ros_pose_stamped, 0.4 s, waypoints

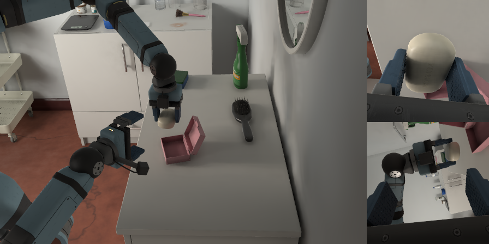R 577 64 157, 50 86 -14, -7 -12 -99, 94. L 634 272 71, 0 0 -100, 99 -11 0, 55. Camera 782 -760 764, -8 82 -57, 100 6 -5
right_pose: {position: {x: 0.5766, y: 0.0640, z: 0.1570}, orientation: {x: -0.728, y: 0.197, z: -0.170, w: 0.634}}
right_gripper: {position: 0.0940}
left_pose: {position: {x: 0.6343, y: 0.2722, z: 0.0713}, orientation: {x: 0.745, y: 0.667, z: -0.002, w: 0.001}}
left_gripper: {position: 0.0552}

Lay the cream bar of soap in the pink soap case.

right_pose: {position: {x: 0.5769, y: 0.0640, z: 0.1576}, orientation: {x: -0.728, y: 0.197, z: -0.170, w: 0.634}}
left_pose: {position: {x: 0.6499, y: 0.2059, z: 0.0662}, orientation: {x: 0.649, y: 0.761, z: -0.001, w: 0.000}}
left_gripper: {position: 0.0529}
